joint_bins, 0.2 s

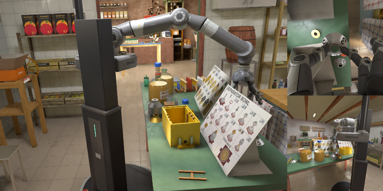R joints 56 72 -19 52 2 68 -30, 380 -660 161, 0 -1 -100, 48 -88 1, 31, tips 0 -29 175, 30 98 175, 0 26 178, -30 96 175. Torso joints 922. Base. Camera -925 -1012 629, 73 60 -32, 62 -78 -4

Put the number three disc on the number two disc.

124 102 129 156 125 125 117 27 128 128 128 128 127 129 128 128 128 128 128 128 128 128 128 128
